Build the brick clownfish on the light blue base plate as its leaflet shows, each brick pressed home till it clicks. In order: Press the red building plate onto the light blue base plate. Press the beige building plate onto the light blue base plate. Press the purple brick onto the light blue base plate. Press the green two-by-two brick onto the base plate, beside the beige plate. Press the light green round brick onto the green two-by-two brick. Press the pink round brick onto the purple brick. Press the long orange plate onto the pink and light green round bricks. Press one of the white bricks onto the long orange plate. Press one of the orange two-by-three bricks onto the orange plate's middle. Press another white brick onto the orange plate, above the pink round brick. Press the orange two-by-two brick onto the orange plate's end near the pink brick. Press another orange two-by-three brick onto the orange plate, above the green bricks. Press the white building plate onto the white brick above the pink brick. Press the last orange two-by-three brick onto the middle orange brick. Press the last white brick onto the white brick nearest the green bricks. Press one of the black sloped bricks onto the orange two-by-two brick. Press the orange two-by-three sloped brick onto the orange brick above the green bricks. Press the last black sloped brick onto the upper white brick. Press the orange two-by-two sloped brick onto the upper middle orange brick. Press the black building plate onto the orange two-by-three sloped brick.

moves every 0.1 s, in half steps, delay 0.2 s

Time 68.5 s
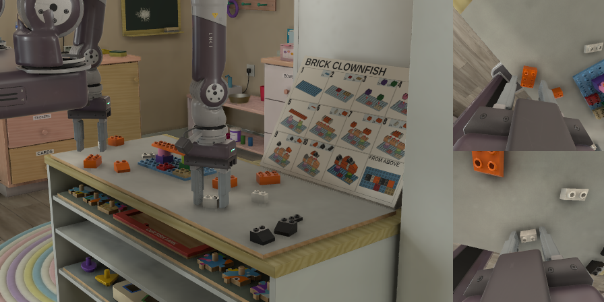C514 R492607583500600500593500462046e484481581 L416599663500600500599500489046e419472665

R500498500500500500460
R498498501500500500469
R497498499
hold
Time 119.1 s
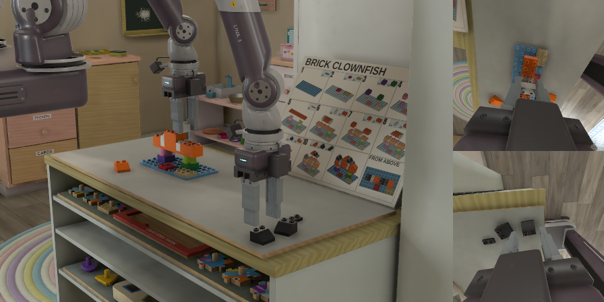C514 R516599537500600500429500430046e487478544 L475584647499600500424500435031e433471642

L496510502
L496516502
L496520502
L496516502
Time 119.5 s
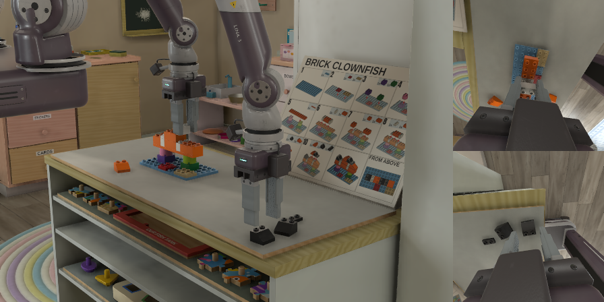C514 R516599537500600500429500430046e487478544 L475586648499600500424500435031e434473643

L496510502
R497498499 L496506502
L497504504
L496502502
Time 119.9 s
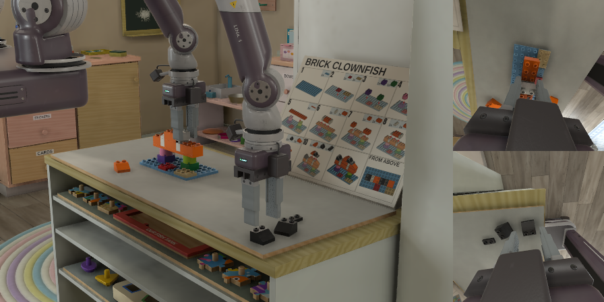C514 R516599537499600500429500430046e487478544 L475589648499600500424500435031e434475643

L495500498
L495502498
L497504499
L498508501
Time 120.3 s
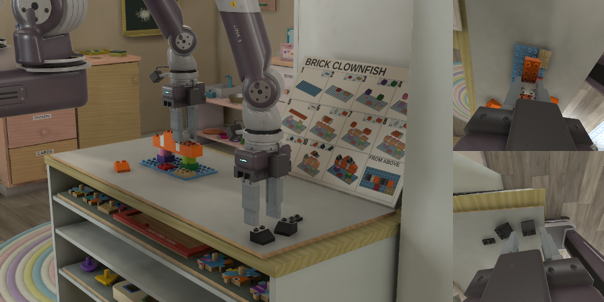C514 R516599537499600500429500430046e487478544 L475589648500600500424500435031e435475643

L498512501
hold
hold
R498504501 L498504501
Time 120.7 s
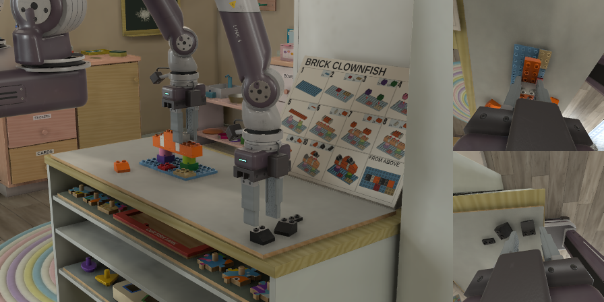C514 R515599536500600500429500430046e487478544 L475590648499600500424499435031e435476643

R498512501 L498498501
R498520501
R498522501501498497500 L497498499499500498515
R498522501
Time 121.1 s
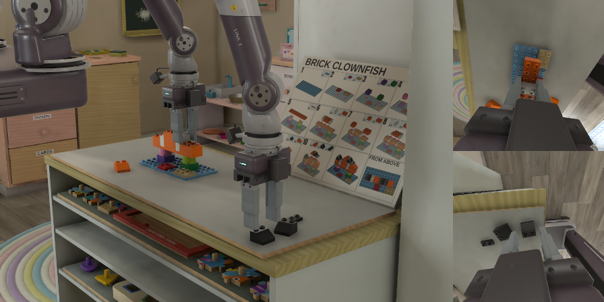C514 R516602537499600500429499430046e488481544 L475590648499600500424499435031e435476643

R496518500500500500500
R497510499
R498504501
R498500501
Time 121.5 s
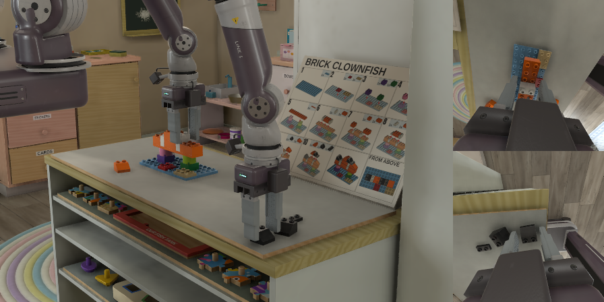C514 R516606537500600500429500430046e489484543 L475590648500600500424500435046e435476643

hold
R497498499500500500460
R497498499500500500460
R498498501499500498469 L498498501
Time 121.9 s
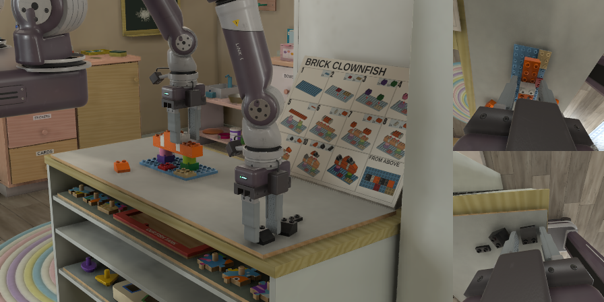C514 R516606537500600500429500430031e489485543 L475590648500600500424500435046e435476643

hold
R498498501500500500500
hold
hold
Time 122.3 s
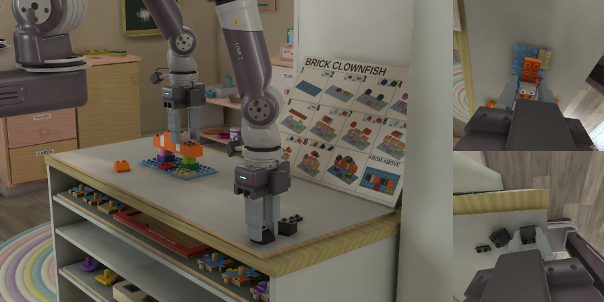C514 R516606537500600500429500430030e489485543 L475590648500600500424500435046e435476643

hold
R490486512 L495486503
R484470528 L489472510500498500500
R475446554 L475458526500490500500
R464428577500502500500 L459454544500480500500
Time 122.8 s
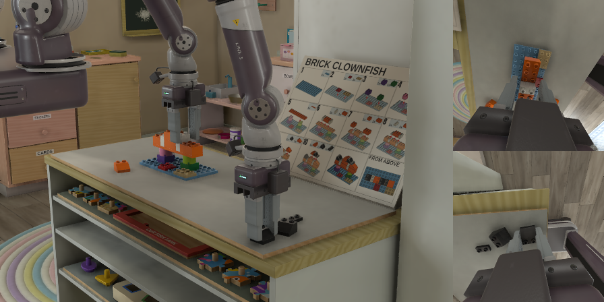C514 R515605538500600500429500430030e488481545 L474588648500600500424500435046e433474644

R453416601 L440466569500472500500
R448416617 L423484589500464500500
R444426623503502501500 L412496598500460500500
R444442623 L409498602501458502500
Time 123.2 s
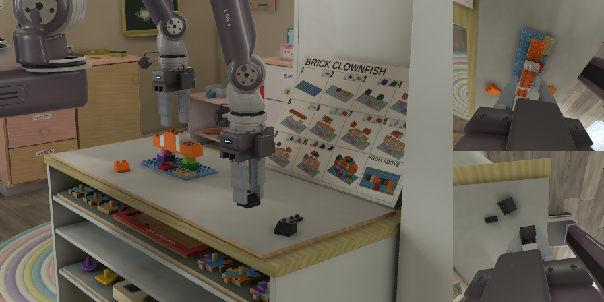C514 R507589556501600499428500430030e480465560 L465581660500600499436500423046e426465652

R444466623502502504500 L409500602501456502500
R444486623502502504500 L408500603503456501500
R444496623503502501500 L408500604503456501500
R444498623503502501500 L409498602501458502500
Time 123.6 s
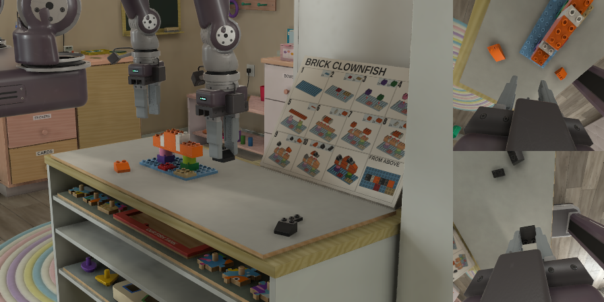C514 R496579583500600499427499431030e470457578 L446581681500600499464499407046e415462667

R444498623503502501500 L418500591501462502500
R445498625 L430500576503468501500
R445500625503502501500 L451498555503476501500
R444500623 L470498535501486502500
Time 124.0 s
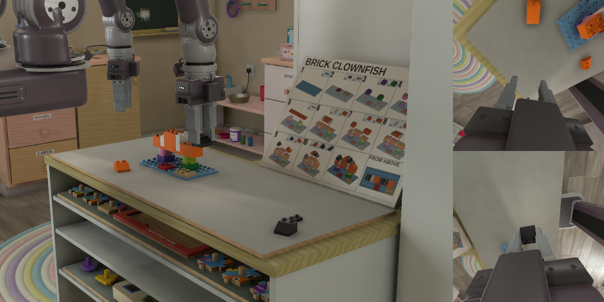C514 R484579609501600499426500433030e461458594 L428581702501600499493499400046e404462680

R446500622504502503500 L485498516501494502500
R446500622
R446498622503502501500
R448498621503502501500
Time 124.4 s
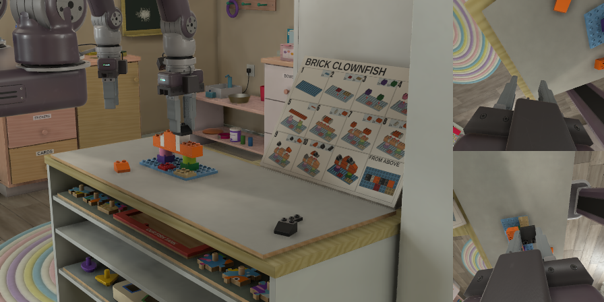C514 R473579636500600499425500434030e452462609 L422581709500600499502499400046e402462682

R452500608503502501500
R460502591
R472514562
R484526536503502501500 L500498496
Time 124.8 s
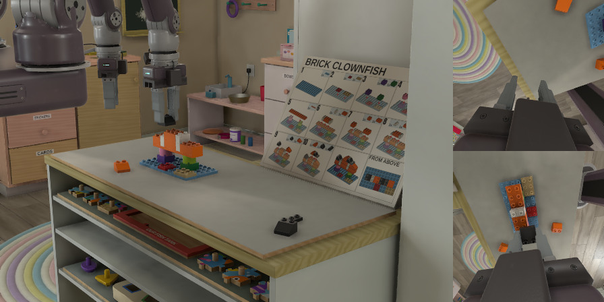C514 R462579660500600499424500435030e445470620 L422581709500600500502500400046e402462682

R494528516
R497524504
R499514498
hold
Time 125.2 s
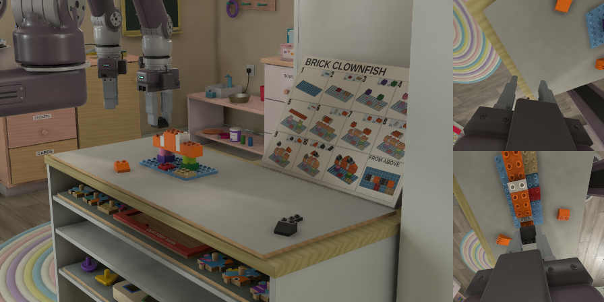C514 R460584668500600500424500435030e444476624 L422581709500600500502500400046e402462682

hold
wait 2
R500498496 L501498497
R502498495 L502498495
hold
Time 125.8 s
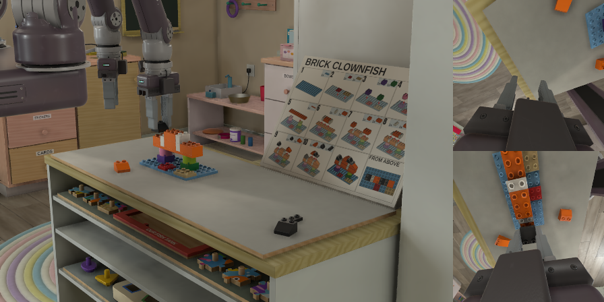C514 R460585668500600500424500435030e444476624 L422581709500600500502500400046e402462682

hold
hold
R501502497
R503506496
R503506496
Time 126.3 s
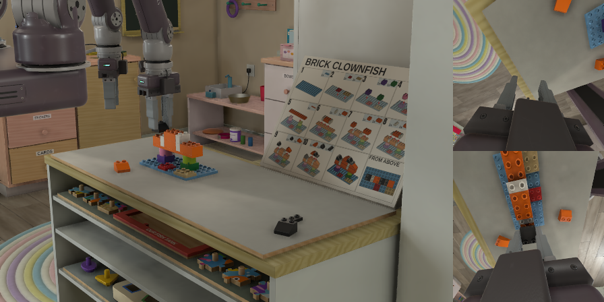C514 R460586668500600500424500435030e444476624 L423581708500600500502500400046e402462682

R502504495
R500504496
R498504496
R499502498
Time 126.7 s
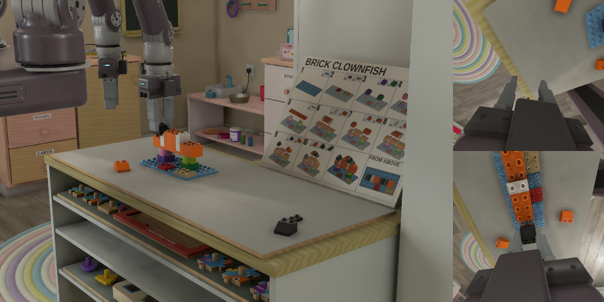C514 R460587667500600500424500435030e445477624 L423581708500600500502500400046e402462682

R502500499
hold
R501502497 L501498497
R498506496
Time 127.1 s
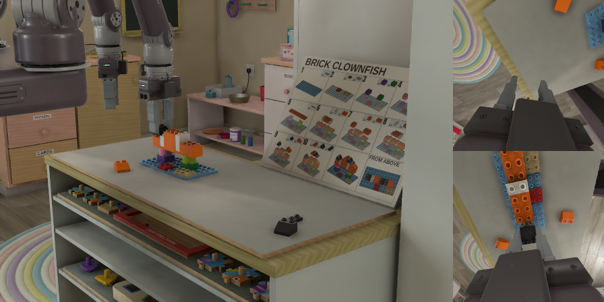C514 R460588667500600500424500435030e445478624 L423581708500600500502500400046e402462682

R498510496
R498514496
R498514496
R498514496
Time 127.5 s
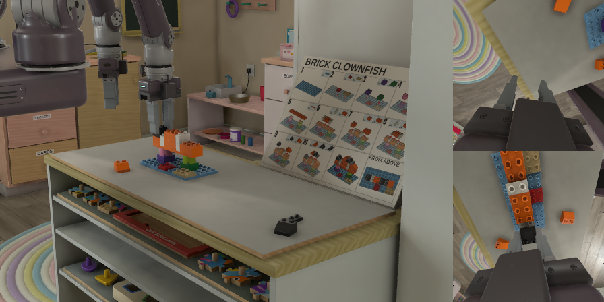C514 R460589667500600500424500435030e445479625 L423581708500600500502500400046e402462682

hold
hold
R498506496
R498500496500500500516
